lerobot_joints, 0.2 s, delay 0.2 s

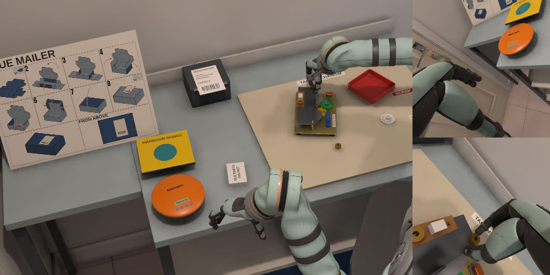R joints 2 62 -11 102 49 -84 96, 409 -513 66, 0 1 -100, 67 -75 0, 12, tips 14 22 105, 13 56 106, 6 37 57. L joints 19 -5 -19 131 43 -146 73, 391 102 194, 0 0 -100, -100 0 0, 81, tips 13 10 103, 18 -89 104, 3 -89 105. Torso joints 330. Base. Camera 83 775 1222, 33 -62 -71, -92 -39 -8
{"right_j1.pos": 2.1, "right_j2.pos": 61.6, "right_j3.pos": -10.7, "right_j4.pos": 101.6, "right_j5.pos": 49.5, "right_j6.pos": -84.1, "right_j7.pos": 96.0, "right_grip.pos": 14, "right_thumb_x.pos": 13.6, "right_thumb_y.pos": 22.3, "right_thumb_z.pos": 104.9, "right_index_x.pos": 12.8, "right_index_y.pos": 56.1, "right_index_z.pos": 105.8, "right_middle_x.pos": 5.8, "right_middle_y.pos": 37.0, "right_middle_z.pos": 57.2, "left_j1.pos": 18.6, "left_j2.pos": -5.4, "left_j3.pos": -19.0, "left_j4.pos": 131.0, "left_j5.pos": 43.0, "left_j6.pos": -146.0, "left_j7.pos": 73.5, "left_grip.pos": 100, "left_thumb_x.pos": 12.8, "left_thumb_y.pos": 10.3, "left_thumb_z.pos": 103.3, "left_index_x.pos": 17.8, "left_index_y.pos": -89.0, "left_index_z.pos": 104.3, "left_middle_x.pos": 3.4, "left_middle_y.pos": -89.5, "left_middle_z.pos": 105.3, "t1.pos": 329.6, "forward.pos": 0.0, "left.pos": 0.0, "turn_left.pos": 0.0}

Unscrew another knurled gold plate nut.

{"right_j1.pos": 11.7, "right_j2.pos": 47.1, "right_j3.pos": -7.0, "right_j4.pos": 95.1, "right_j5.pos": 52.5, "right_j6.pos": -122.1, "right_j7.pos": 132.8, "right_grip.pos": 14, "right_thumb_x.pos": 13.4, "right_thumb_y.pos": 22.0, "right_thumb_z.pos": 104.9, "right_index_x.pos": 12.8, "right_index_y.pos": 56.1, "right_index_z.pos": 104.9, "right_middle_x.pos": 4.8, "right_middle_y.pos": 36.9, "right_middle_z.pos": 60.2, "left_j1.pos": 18.5, "left_j2.pos": -5.5, "left_j3.pos": -19.1, "left_j4.pos": 131.1, "left_j5.pos": 42.9, "left_j6.pos": -146.1, "left_j7.pos": 73.5, "left_grip.pos": 100, "left_thumb_x.pos": 12.8, "left_thumb_y.pos": 10.3, "left_thumb_z.pos": 103.3, "left_index_x.pos": 17.8, "left_index_y.pos": -89.0, "left_index_z.pos": 104.3, "left_middle_x.pos": 3.4, "left_middle_y.pos": -89.5, "left_middle_z.pos": 105.3, "t1.pos": 329.6, "forward.pos": 0.0, "left.pos": 0.0, "turn_left.pos": 0.0}
